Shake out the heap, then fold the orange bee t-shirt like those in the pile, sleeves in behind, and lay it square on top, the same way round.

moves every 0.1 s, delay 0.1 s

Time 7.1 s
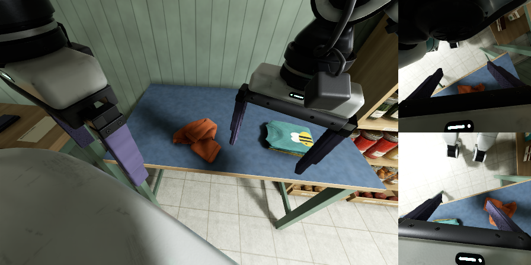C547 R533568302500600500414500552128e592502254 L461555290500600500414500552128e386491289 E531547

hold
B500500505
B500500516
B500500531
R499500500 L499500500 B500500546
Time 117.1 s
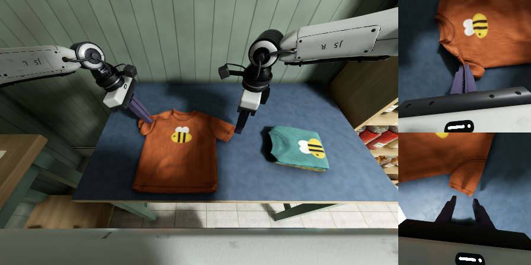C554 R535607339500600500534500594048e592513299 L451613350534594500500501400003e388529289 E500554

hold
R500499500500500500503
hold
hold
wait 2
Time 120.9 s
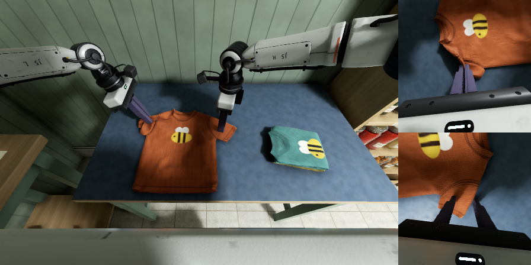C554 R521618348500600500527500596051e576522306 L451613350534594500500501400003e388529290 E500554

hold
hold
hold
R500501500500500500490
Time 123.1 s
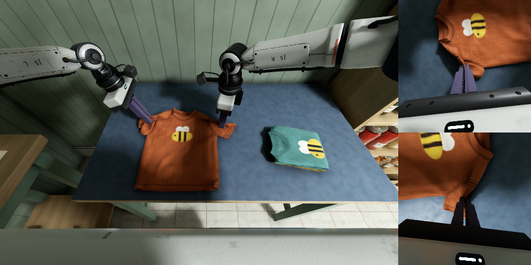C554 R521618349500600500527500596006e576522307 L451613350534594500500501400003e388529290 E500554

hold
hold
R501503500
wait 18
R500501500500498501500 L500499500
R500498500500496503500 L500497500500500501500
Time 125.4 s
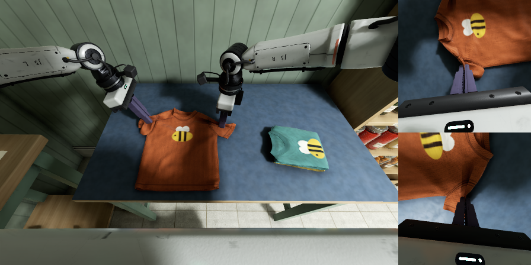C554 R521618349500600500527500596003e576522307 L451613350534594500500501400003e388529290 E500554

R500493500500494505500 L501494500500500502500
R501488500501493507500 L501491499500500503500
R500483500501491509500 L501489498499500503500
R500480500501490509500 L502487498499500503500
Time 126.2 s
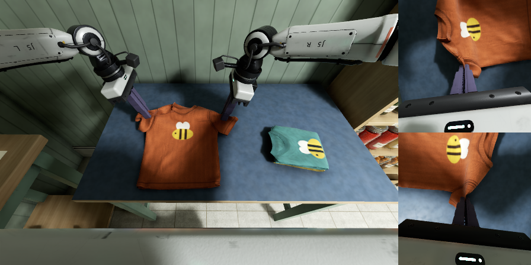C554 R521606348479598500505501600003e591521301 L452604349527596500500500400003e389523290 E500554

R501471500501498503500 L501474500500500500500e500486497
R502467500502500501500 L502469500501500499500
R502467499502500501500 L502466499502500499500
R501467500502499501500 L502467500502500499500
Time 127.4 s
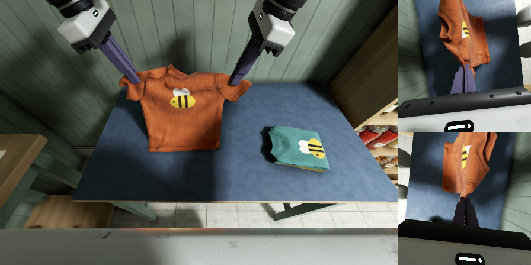C554 R523566348471595508500492600003e598505292 L454566348530595507500508400003e388508284 E500554

R501478500503499501500 L501478500503500500500
R501479500 L502480500502500499500
R501482500502500500500 L502481500502500499500
R501483501503500500500 L501483500502501500500
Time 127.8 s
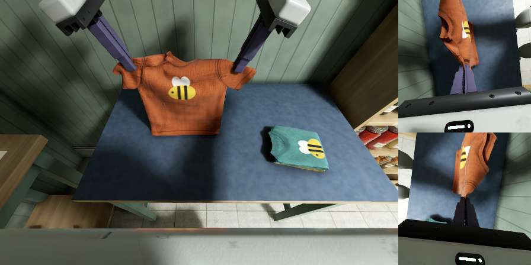C554 R523556348470595511500488599003e599502290 L455556348531595511500511401003e388505283 E500554

R501485500503500500500 L501485500503501500500
R501487500502500500500 L501487500503500500500
R501489500502500500500 L501489500502500500500
R501491501503500500500 L501491501502500500500
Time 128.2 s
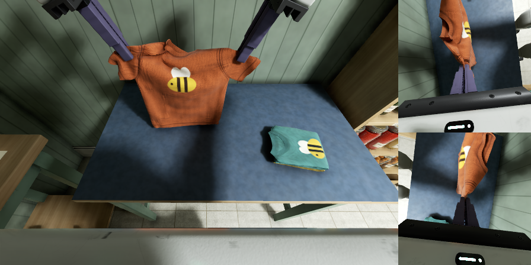C554 R524550348470594515500485599003e599499289 L455549348531594514500515401003e388502282 E500554

R501492503503500500500 L502492503503500499500
R501493506503500500500 L502493506503500499500
R501494512503500500500 L501494512503500500500
R501494517503500500500 L501494517504500500500
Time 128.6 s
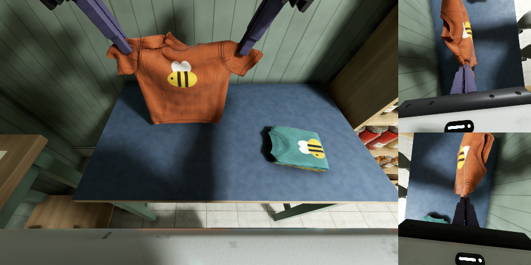C554 R524546349470594518500481598003e600498288 L456545350532593518500519402003e388501282 E500554

R502495521504500500500 L501495521504500500500
R501495523504500500500 L501495523504500500500
R501495525504500500500e489498506 L501495525504500500500
R501496526504500500500e488498506 L501496526504500500500
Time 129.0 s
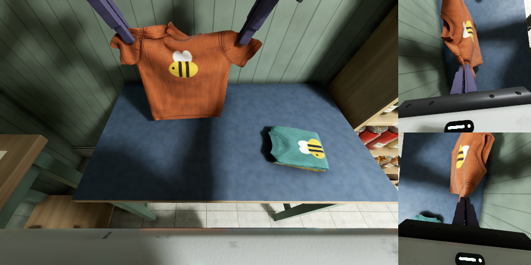C554 R525543358470592523500476597003e596498290 L456543358532592522499524403003e392501285 E500554

R501496525504500500500 L501496526504499500500
R501497524503500500500 L501496525e516496509
R501497522503500500500 L501497522503500500500
R501498518 L501497518503500500500
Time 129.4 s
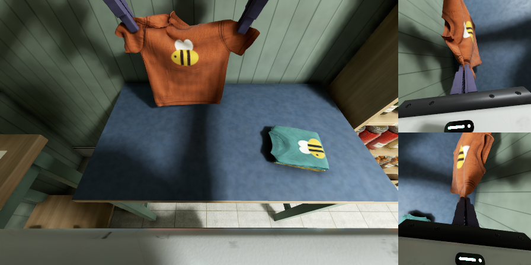C554 R525542369470591527500472596003e591498293 L457541370531591526500528404003e399500289 E500554

R500498513502500500500 L500499512
R500499508 L500499508501500500500
R500499504 L500499504
hold
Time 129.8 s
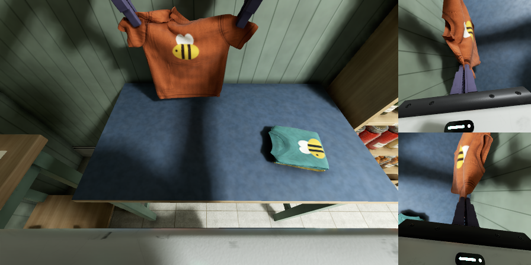C554 R525541375470591529500469595003e587499296 L457540376532590529500530405003e403500292 E500554

L500500500
hold
hold
hold
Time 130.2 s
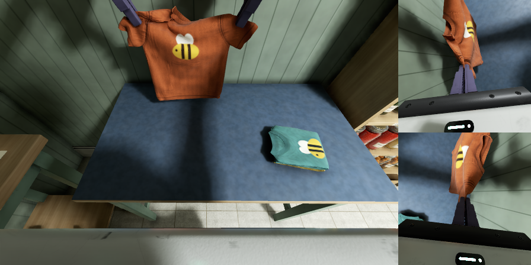C554 R525541376470591529500469595003e587499296 L457540376532590529500531405003e403500292 E500554

hold
hold
hold
hold
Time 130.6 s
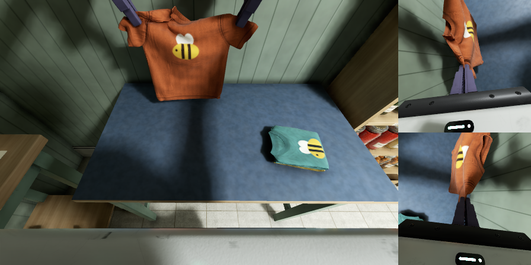C554 R525541376470591529500469595003e587499296 L457540376532590529500531405003e403500292 E500554

hold
hold
hold
hold
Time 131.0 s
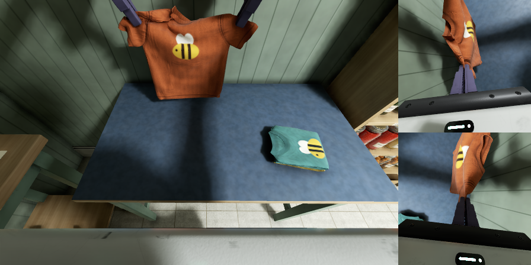C554 R525541376470591529500469595003e587499296 L457540376532590529500531405003e403500292 E500554

hold
hold
hold
hold
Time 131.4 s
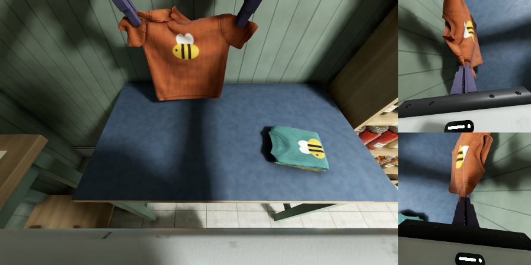C554 R525541376470591529500469595003e587499296 L457540376532590529500531405003e403500292 E500554

hold
hold
hold
hold
hold
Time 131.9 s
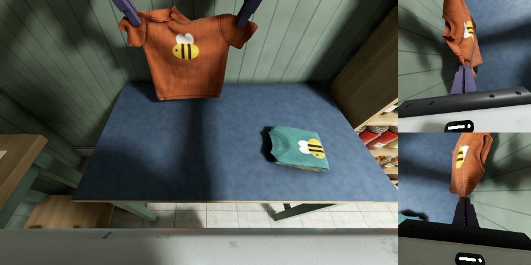C554 R525541376470591529500469595003e587499296 L457540376532590529500531405003e403500292 E500554

hold
R500501501501501500500 L500502500501500501500
R500502501 L500504501502500501500
R500505501502500501500 L499507502502500500500
R500510501503500501500 L499511502502500500500
R501514502503500500500 L500513502503500500500
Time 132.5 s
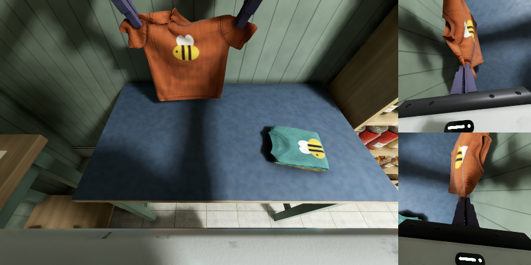C554 R525542376469590531501468595003e588499295 L457542376531590531500532405003e402501292 E500554

R501514502503500500500 L500514502503500500500
R500514502503500500500 L500514502503500500500
R500514501503500500500 L500514501503500500500
R500513499502500500500 L500513499503500500500
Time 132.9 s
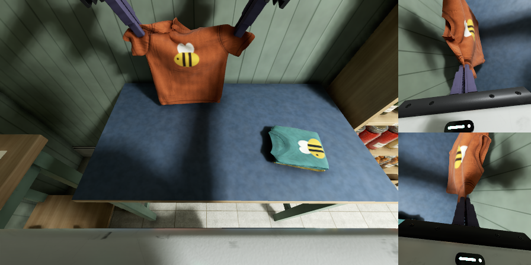C554 R526548377469588535501463593003e592502295 L457548377531589534500536407003e398504291 E500554

R500511497502500500500 L500512496503500499500
R500511493503500500500 L500511493503500499500
R500512490503500500500 L500511490503500500500
R500511488503500501500 L500511488503500500500
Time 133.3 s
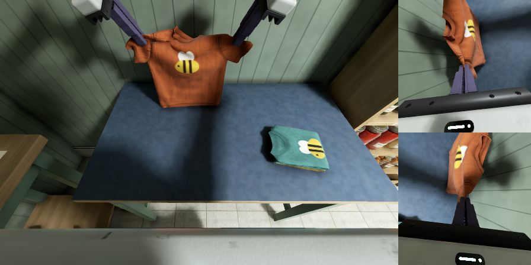C554 R525554375469587539501460592003e596504293 L457554375531587538500541409003e394506288 E500554

R500511486503499501500 L500511486
R500512484503499500500e513499490 L500512484502501499500
R500512483502500500500 L500512484503501500500
R499512483502500500500 L499512483502500500500
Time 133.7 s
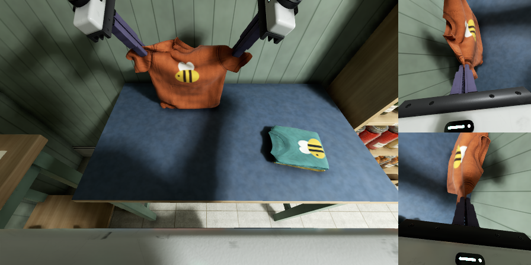C554 R525559369468585542500455590003e602504290 L457559369532585542500544410003e387508284 E500554

R500513483 L500512483502500499500e488501488
R500512484501499501500 L500513483
R500512484 L500513483
R500514484 L500514484
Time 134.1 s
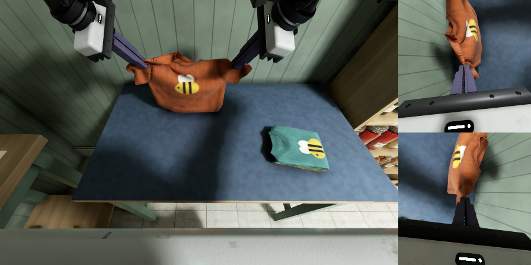C554 R525564362468584544501453588003e607505286 L457564362532583545500547412003e382509279 E500554

R500515484500500501500 L500515485500501499500
R500515484 L500515484
R500515484500499501500 L499515483499501499500
R500516483499499502500 L500515483499501498500
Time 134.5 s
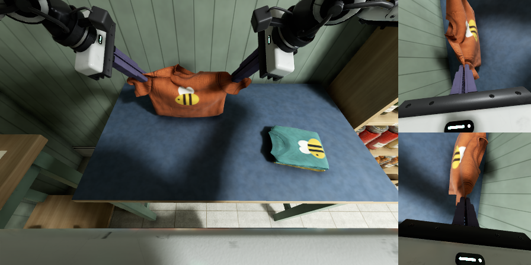C554 R525570355467583545501453588003e611508284 L457571355534583544500547412003e378512275 E500554

R500517482499499502500 L500516483499501498500
R500516482499499502500 L500517482499501498500
R500516482499499502500 L500517482500501498500
R500517482499498502500e508506493 L499517482500501498500
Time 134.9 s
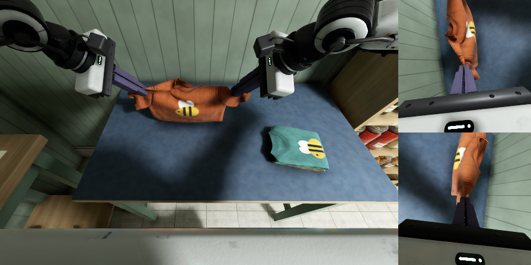C554 R525578347463582543501454589003e615511281 L457578347537583543500546411003e374516271 E500554

R500517482499498502500e508506493 L500516482499501498500
R500516482500499502500e507508494 L500516482499501498500
R500517482500499502500e508510494 L500517482499501498500
R500516483499499502500e507509494 L499517482499501498500
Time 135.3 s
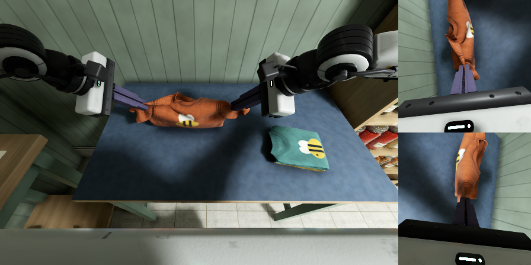C554 R525585339460582542500455589003e618514278 L457585339540582542500545411003e370520266 E500554

R499516483499499502500e506508495 L500516483499501498500
R500516483 L500515483499501498500
R500515484500500501500 L500514484
R500514485499500501500 L500515484
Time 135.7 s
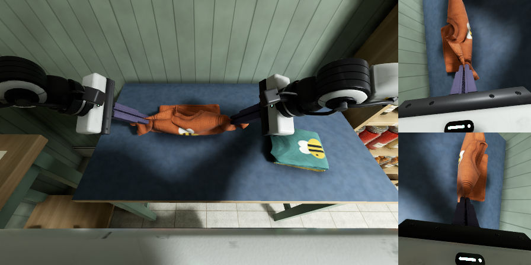C554 R525592331457581540501455590003e621519276 L457592331543581540500544410003e368524261 E500554

R500514485499499501500 L500514486500501499500
R500514485 L500513486
R500513485 L499514485500500500500
R500514485 L500514485
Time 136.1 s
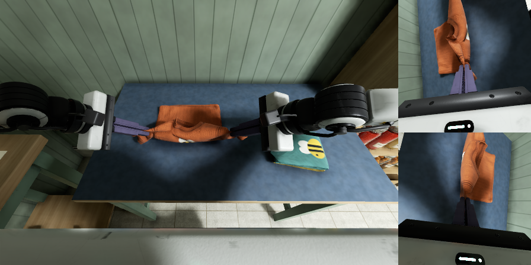C554 R525599324456581539501456590003e623523274 L457599325544581539500544410003e366528258 E500554

R500515485 L500514485
R500515485 L500515485
R500514485 L500515485
R500514485 L500514485
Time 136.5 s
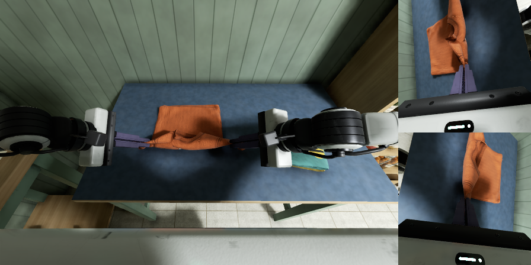C554 R525605318456581539500456590003e624527273 L457605318544581540500544410003e365531255 E500554

R500514486e502508499 L500513486
R500512487e500507500 L500512487
R500511489e501507500 L499511489
R500509491e501510498 L500510490e499502497
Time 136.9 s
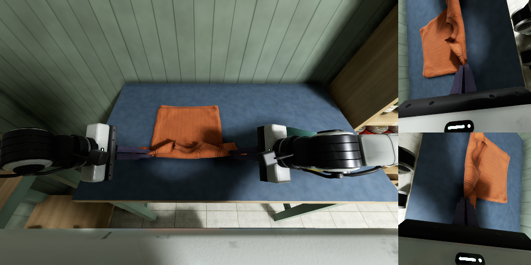C554 R525611312456581539501456590003e625531273 L457611312544581540500544410003e364533252 E500554

R500507492 L500508492
R500505494 L500505494
R500504497e501509497 L500503497
Re501508497 L500501499
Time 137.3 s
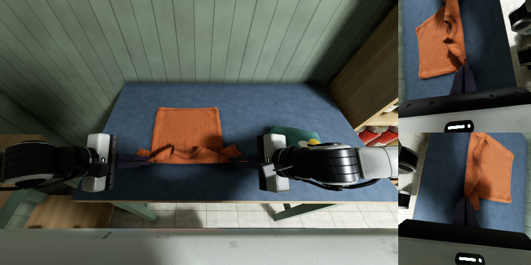C554 R525614308456581539500456590003e625535272 L457615308544581539500544410003e363534251 E500554

hold
R500500500
hold
hold
L500500500
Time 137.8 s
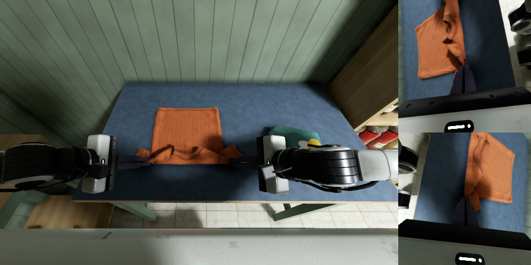C554 R525615308456581539500456590003e626537271 L457615308544581539500544410003e363534251 E500554

hold
L500500501
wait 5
R500500500501500500510 L500500500500500500510
R500500500501500500522 L500500500500500500522
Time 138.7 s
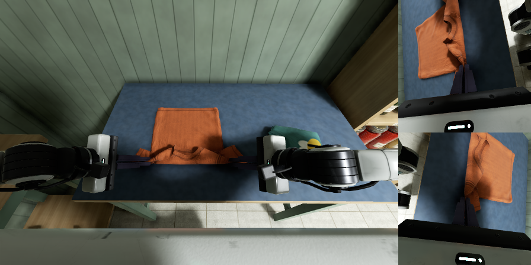C554 R525615308456581540500456590003e626537271 L457615308544581539500544410003e364534251 E500554

hold
L500500499
hold
hold
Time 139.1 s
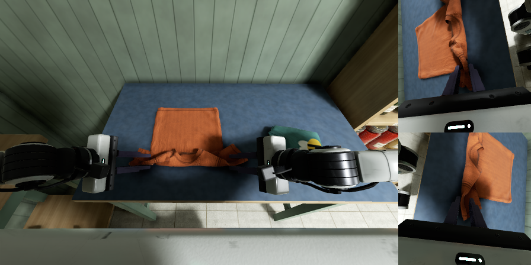C554 R525615308456580540500456590025e626537271 L457615308544581539500544410025e364534251 E500554

R500500499499500500500 L499501499499500500500
R501500497497500499500 L499501497497500500500
R501500494494500499500 L499501495495500501500
R501501492493501500500 L499501492493500501500
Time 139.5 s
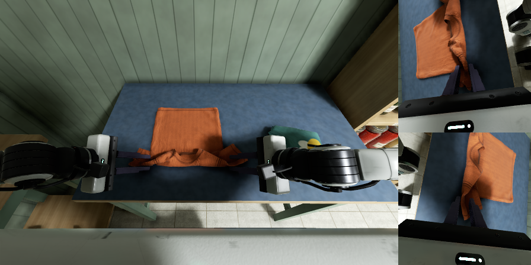C554 R525615307457582537500459591025e626537271 L456615307544582537500541409025e363534251 E500554

R502501491492501500500 L499501490491500501500
R502501490490500499500e498489505 L498501490490500501500
R502501490490500498500e497489507 L497501490490499501500
R502501490491500498500e497492504 L498501491491499501500e501496502
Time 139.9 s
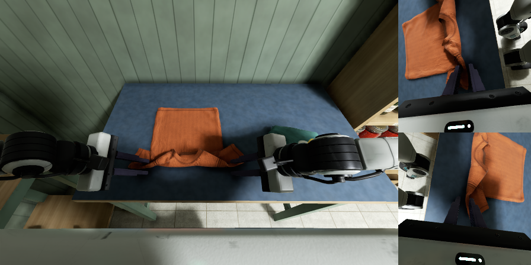C554 R526615303458587526501471596025e625533272 L456616303542587525500528404025e364533253 E500554

R502501492492500499500e498494503 L498501493492500502500e501499506
R503501495493500499500e500495501 L497501495493500502500
R503497497495500499500e500494500 L497498496495500501500
R504493497496500499500 L496493497497500501500
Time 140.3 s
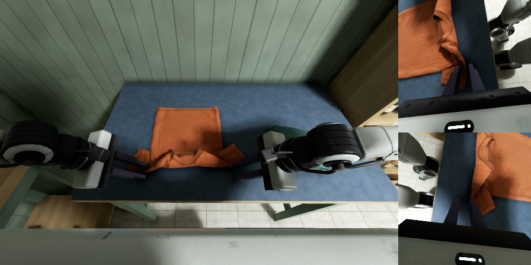C554 R527615299459590516500482598025e624530273 L454616300540590516500517401025e365532255 E500554

R505487498497500499500 L495487498497500501500
R505482499497501499500 L495482498497500501500
R506480499497500498500 L494480499497500501500
R506479499497500498500 L494479499497500501500
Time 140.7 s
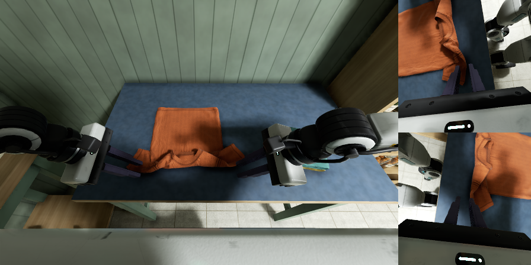C554 R529609299461591512501487599025e625527272 L452609299539591512499513401025e364530253 E500554

R505479499 L495479499498499501500
R504481498498500500500 L496481499498500501500
R503486499 L496486499
R502491500499500499500 L497491501499500501500
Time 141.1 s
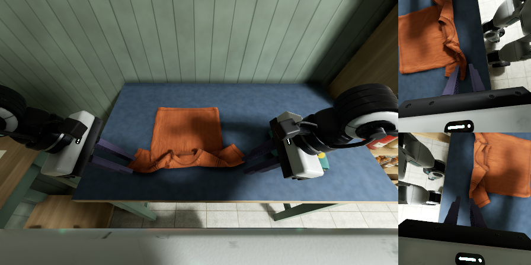C554 R532600298462592509501490600025e627523268 L450600298538592509499510400025e363529250 E500554

R501496500 L499496500
L500499500
hold
R500500500
hold
R500500501500501500500 L501500502500499500500
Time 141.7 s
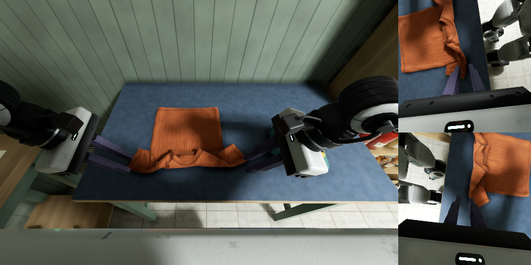C554 R532598298463592509501491600025e627523268 L450598298537593508499509400025e363528250 E500554

R499500501500502500503e498495502 L501500503499498500500
R497500502499503500500 L502500505499497500500
R495500503499504500504 L502501508498496499500
R493501504499506499500 L503501510497494499500
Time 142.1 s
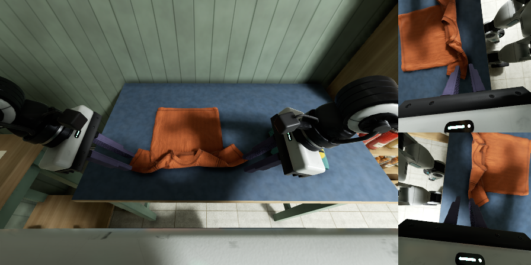C554 R531598299463593509504492600029e626521269 L450599300537593508503508400025e364528252 E500554

R492501505498508499503 L505501512497492500500
R491501506498509499500 L506502515497491500500
R491501506498510499504 L506502517496490499497
R489501506498512499500 L506502518496489499500e508492517
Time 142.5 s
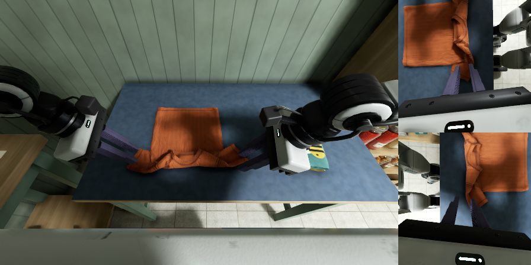C554 R528599301466593511516494598036e622520275 L452599306537593508516502401025e366526258 E500554

R488501507498513499503 L506502519496488499500
R488501508498513499500 L507502522495487499500
R487501509498514499504 L508502523494486499500
R486502509498515500500 L509502523494485499500
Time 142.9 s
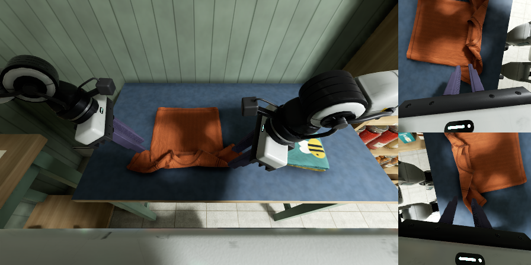C554 R522599304471594514535497593043e615517283 L455600315536593507534494406022e370523266 E500554

R485502509498515500505 L509503524495485499497
R485502509498516499500 L509503525495485499500
R485502509498516499504e476494518 L509503526494484499500
R484502510499516500500e476494516 L509503526494484499500
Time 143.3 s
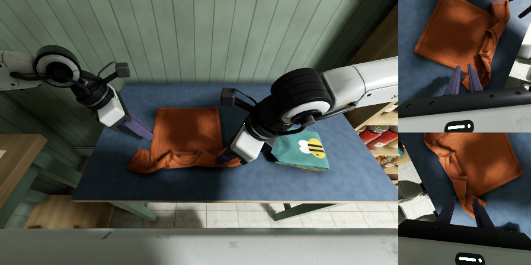C554 R516600308476595517557499582052e606516291 L459602326536593507555485418019e376522276 E500554

R484502510499517500505 L510503525494484499500
R484502510499517500500 L510503526494484499500
R484502510499517500504 L510503526494484499497
R485502510499517500500 L510504525495484500500
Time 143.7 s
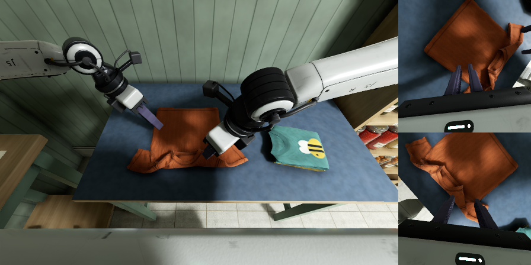C554 R509601313481596521576501565061e595515298 L464603338536593506573477435019e383522285 E500554

R485502510500516501504 L510504524495484500496
R485502510500515501500 L510504524495485499500
R485502509500515500503 L510504523495486499500
R486503509500515500500 L510504522495486499500
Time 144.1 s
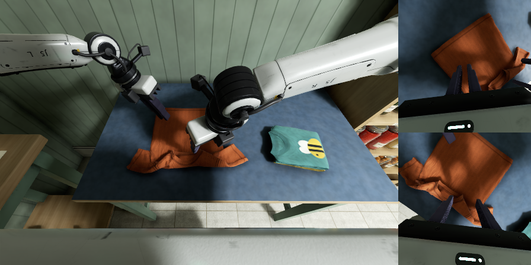C554 R502602317486596524590502545068e584515303 L468605348535594506585471457015e392523292 E500554

R486503509500514501503 L510504521495487499500
R487503509501513501500e480499505 L510504520496488500500
R488503508501512501500 L510503518496488500497
R489502507501511500500 L509504515497489500500
